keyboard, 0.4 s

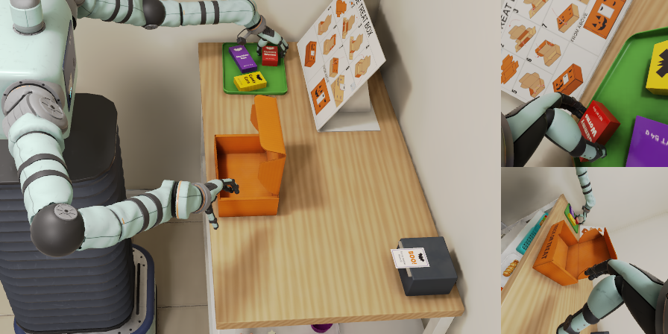R 10 1179 957, 43 90 4, 37 -22 90, 81, tips 12 -10 103, 18 89 104, 4 90 106. L 145 1304 1709, 2 98 21, -100 1 3, 60, tips 13 -4 105, 17 -78 105, 3 -75 105. Base. Camera 2190, 4 73 68, 100 -6 0

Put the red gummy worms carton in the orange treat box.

L> d1 f1 x15 thumb 0 -3 0 index 0 3 0 middle 1 1 0
